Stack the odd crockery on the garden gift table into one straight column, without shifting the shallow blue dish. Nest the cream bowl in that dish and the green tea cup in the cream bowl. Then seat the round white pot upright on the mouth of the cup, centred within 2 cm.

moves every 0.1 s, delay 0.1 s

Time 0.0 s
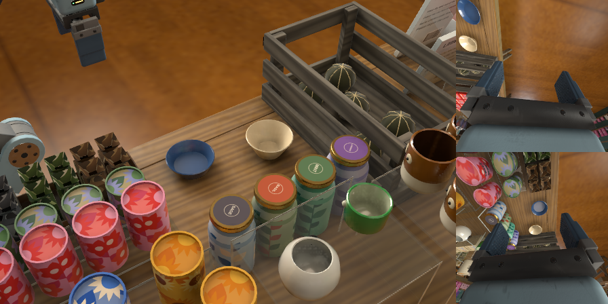C546 R442611418500600500448500585094e409552324 L428590519500600500448500585094e362557594

hold
R501500500
R503501499501501500500
R507502498502502500500
R513504496502503500500e503514495
R518506494503504500500e503520493
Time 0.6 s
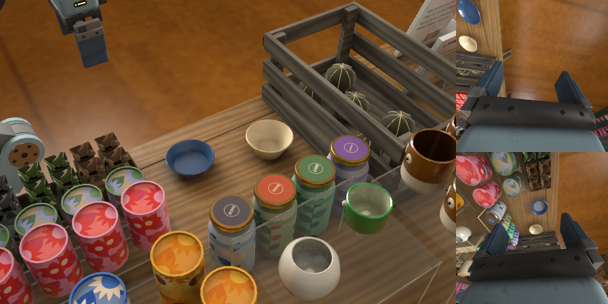C546 R443611417500600501449499586094e409554323 L428590519500600500448500585094e362557594

R522509493504506500500e503524492
R526513492505507501500e505529493
R529517492505507501500e507534493
R531522492505507501500e509539495
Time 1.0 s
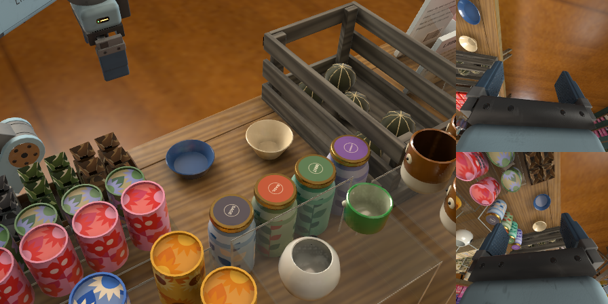C546 R453615414499600508457493590094e411565320 L428590519500600500448500585094e362557594

R533527493504507502500e512541498
R535533496504507502500e515544502
R535539499503506502500e518546506
R533544503502505503500e520547511
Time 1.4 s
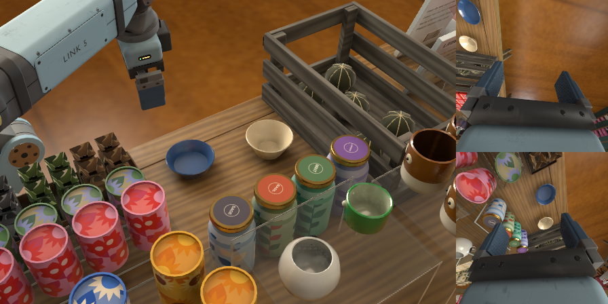C546 R467627411497599515467485593094e416583319 L428590519500600500448500585094e362557594

R532548509500505504500e524549517
R530552515498503503500e526546523
R528553523497501502500e528541528
R525554528496500502500e530539535
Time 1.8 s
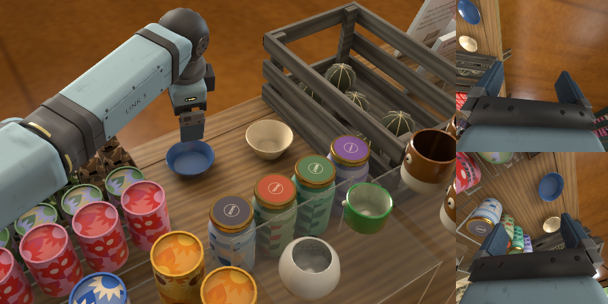C546 R482648415493598516474483595094e426604327 L428590519500600500448500585094e362556594

R522552533494498502500e531535540
R519549537492496501500e531529544
R518544540491495499500e530522546
R517539541490494497500e529516549
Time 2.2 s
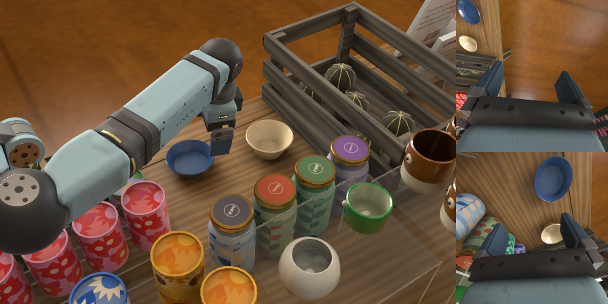C546 R492672429489599507472490595094e440619344 L428590519500600500448500585094e362557594

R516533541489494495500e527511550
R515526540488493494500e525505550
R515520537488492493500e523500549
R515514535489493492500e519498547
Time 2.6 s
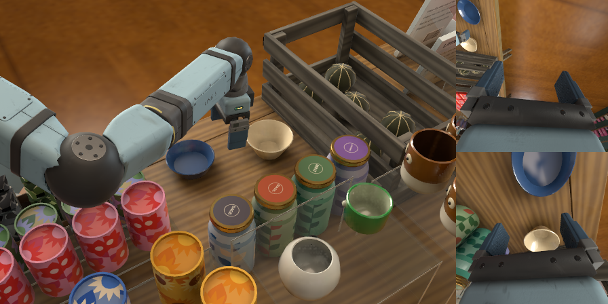C546 R499687447494599489463508592094e452625366 L428590519500600500448500585094e362557594

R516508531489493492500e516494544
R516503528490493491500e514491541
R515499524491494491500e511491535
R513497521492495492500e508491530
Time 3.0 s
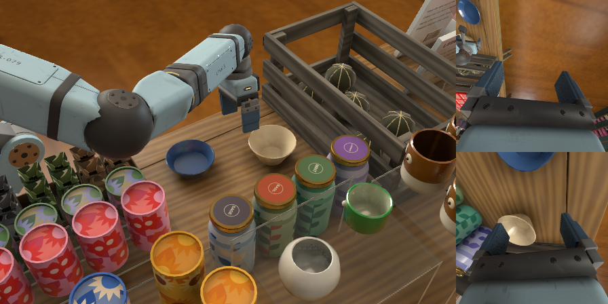C546 R506691461508596473455528585094e459622386 L428590519500600500448500585094e362556594

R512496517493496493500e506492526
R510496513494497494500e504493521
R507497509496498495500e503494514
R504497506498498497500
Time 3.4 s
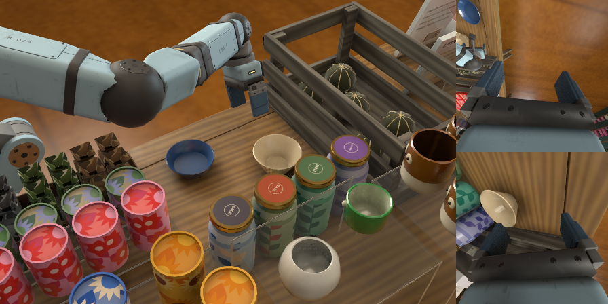C546 R511690469520591463453542578094e462619398 L428590519500600500448500585094e362556594

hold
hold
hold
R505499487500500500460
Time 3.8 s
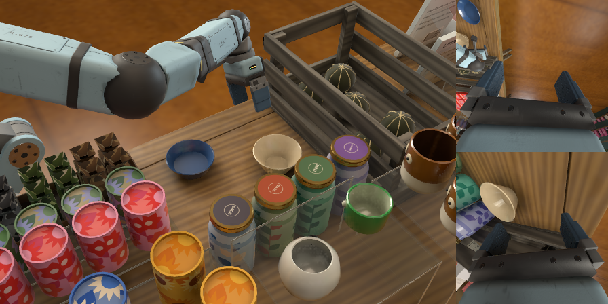C546 R512689470524589462453545576094e463618400 L428590519500600500448500585094e362557594

R509500474500500500460
R511507468500500500460
R512515469500500500470
R511521476
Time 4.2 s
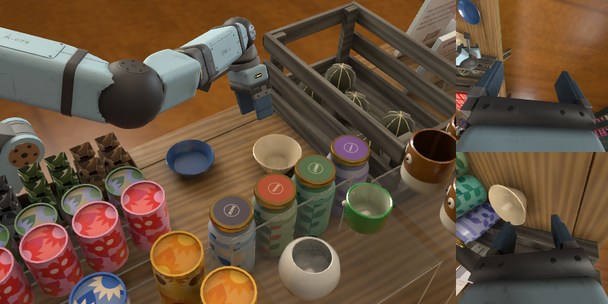C546 R515690461524589462453545576054e462618394 L428590519500600500448500585094e362557594

R508523484e498506497
R506520489
R504516493
R502509496
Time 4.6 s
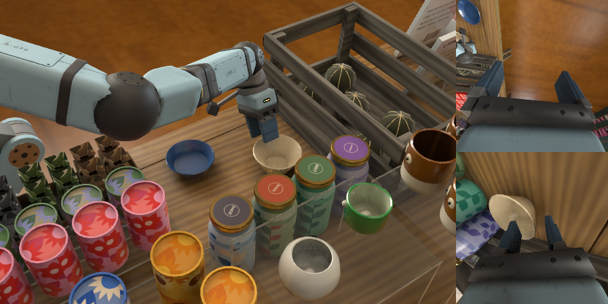C546 R519699453523589462453545576045e461620391 L428590519500600500448500585094e362557594

hold
hold
hold
R500500500500500500460
R500500500500500500460
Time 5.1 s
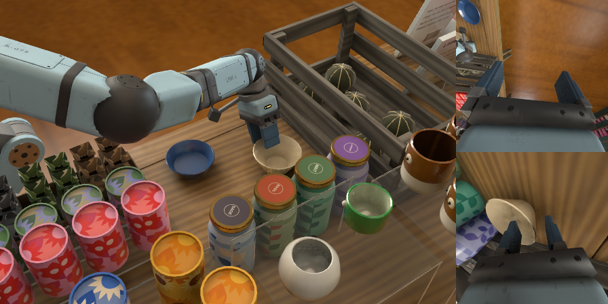C546 R520701452524589462453545576045e461622391 L428590519500600500448500585094e362557594

R500500500500500500460
R500500500500500500472
hold
hold
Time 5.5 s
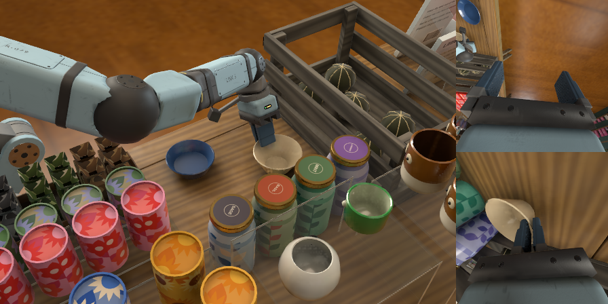C546 R520701452524589462453545576008e461622391 L428590519500600500448500585094e362557594

R498494500
R494482501500501500500
R484474501500504500500
R469474502500509500500
R458480502499513500500e499493487
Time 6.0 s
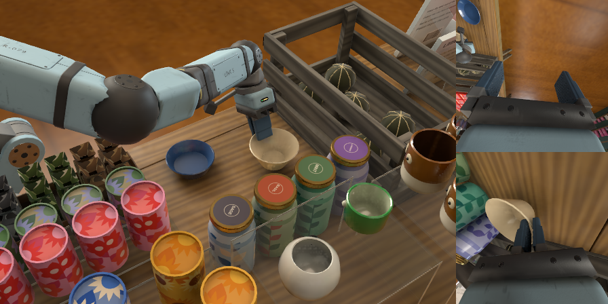C546 R516695452522590462455545578008e461619388 L428590519500600500448500585094e362557594

R452488503499514500500e498496489
R451494503500514500500e497501490
R452498503500513501500e497504493
R457500502499512501500
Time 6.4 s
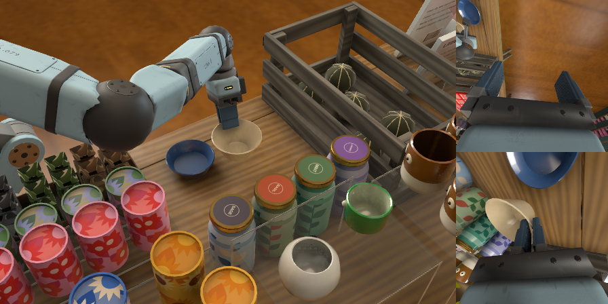C546 R496689453515590458472545585008e460617382 L428590519500600500448500585094e362556594

R462500502499511500500
R468500502500509500500
R474500502500507501500
R482500501499505500500
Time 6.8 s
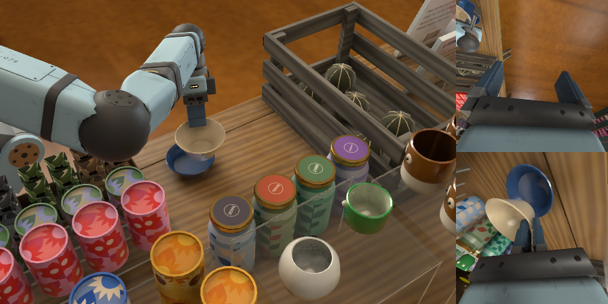C546 R480689454508590456486545588008e458620380 L428590519500600500448500585094e362557594

R492500501
R498500500500501500500
hold
hold
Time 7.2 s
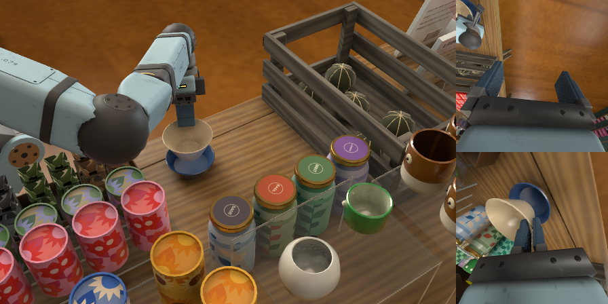C546 R475689454505589456490545589008e458621379 L428590519500600500448500585094e362557594

R500510501
R500520501
R500522501
R500517500
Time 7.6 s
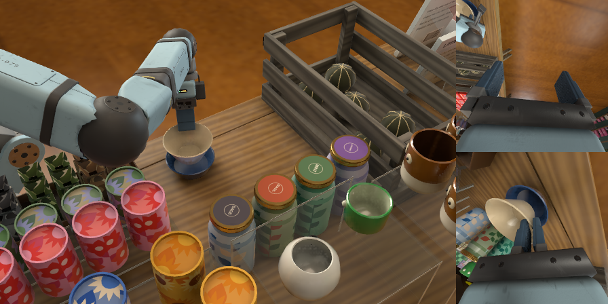C546 R475693455505589456490545589008e458623380 L428590519500600500448500585094e362557594

R500513500
R500509500e501501504
R500505500
hold
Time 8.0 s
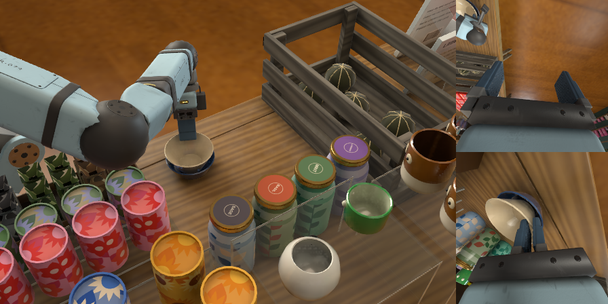C546 R475700455505589455490545589008e457625382 L428590519500600500448500585094e362557594

R500501500500500500500
hold
R500501500501500500522
hold
hold
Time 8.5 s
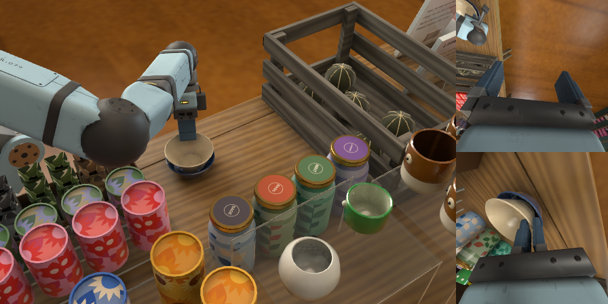C546 R475700455505589455490545589010e458625382 L428590519500600500448500585094e362557594

R500501500500500500500
hold
hold
R500483501500500500540
R502466502501501500540
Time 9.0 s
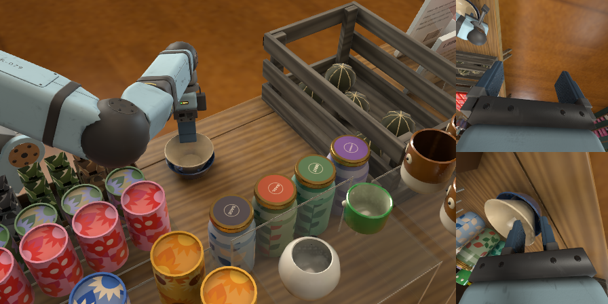C546 R475700455505589455490545589030e458625382 L428590519500600500448500585094e362557594

R507456497503503500540
R513453489504504499524
R518454482505505499500e498474475
R521456478505505500500e496475473
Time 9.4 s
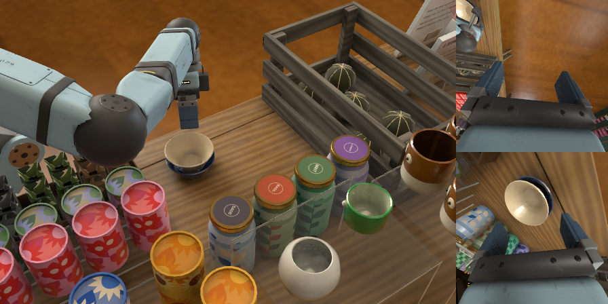C546 R478683453504591459494541591094e458618376 L428590519500600500448500585094e362557594

R523458476505505500500
R524459475505506499500
R526462473505506499500
R528467470505505500500
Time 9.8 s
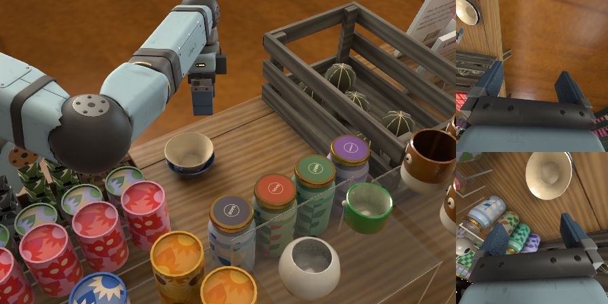C546 R488663443502594466502534594094e455609364 L428590519500600500448500585094e362557594

R531472467505505499500
R533476465505505499500
R534481464505505499500e491488483
R535486463505505499500
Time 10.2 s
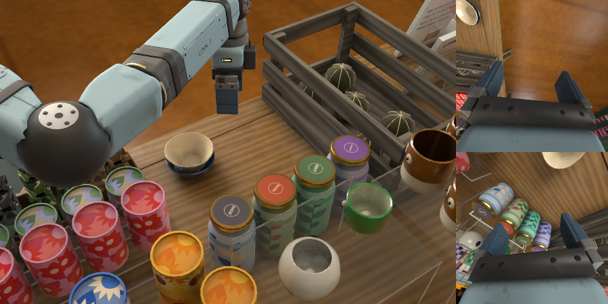C546 R501650428500597474509526596094e451604354 L428590519500600500448500585094e362557594

R536489462505506499500
R537491461505506499500
R537493461505505499500
R537496461505505499500
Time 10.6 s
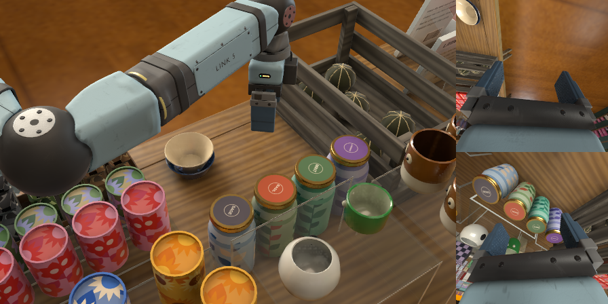C546 R518645411499598482518518597094e447601349 L428590519500600500448500585094e362557594

R537498461505505499500e501498501
R537500462505505499500e504497505
R537501462505505499500e505499508
R536501463505505499500e507501512
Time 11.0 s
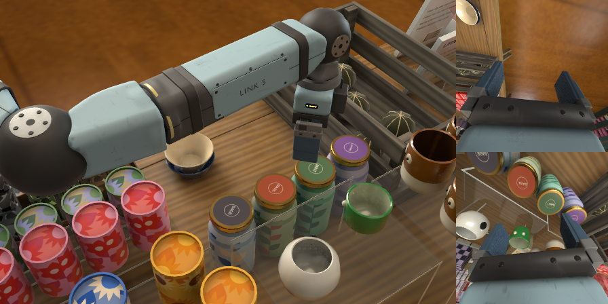C546 R534643394499600490526510596094e448600349 L428590519500600500448500585094e362556594

R533500466504505499500e510501516
R530501470503504498500e511500518
R525501475503503498500e511498518
R520500480502503499500
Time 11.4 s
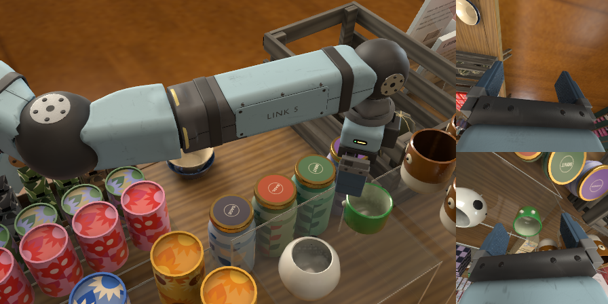C546 R549644378499600498533502594094e452600356 L428590519500600500448500585094e362557594

R511500489
hold
R501500501
R500500500500500500500
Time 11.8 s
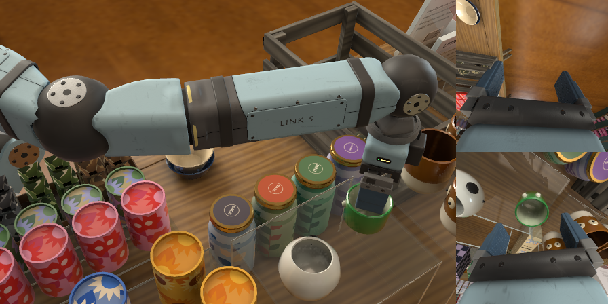C546 R554644373500600500535500594094e455599361 L428590519500600500448500585094e362557594

R500500501
R500502500
R501511500
R500520499
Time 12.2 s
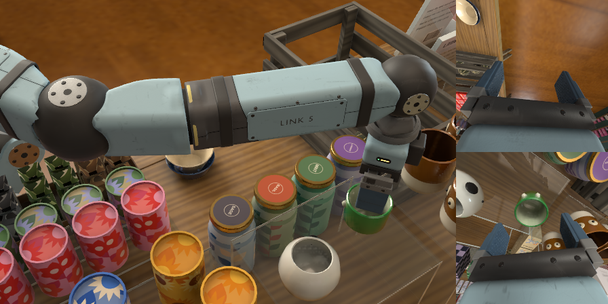C546 R554644373500600500535500594094e455599361 L428590519500600500448500585094e362557594

R500524499
R500523499
R500519500
R500514501
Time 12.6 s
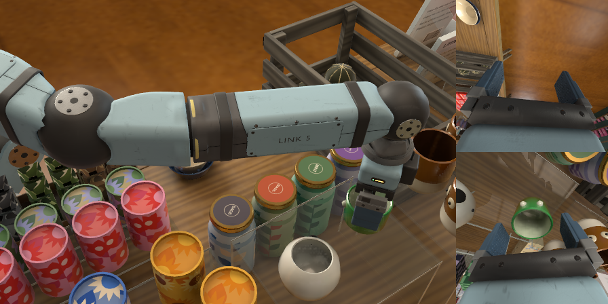C546 R554654372500600500535500594094e455603362 L428590519500600500448500585094e362557594

R500507501
R500502500
hold
hold
R500500500500500500460
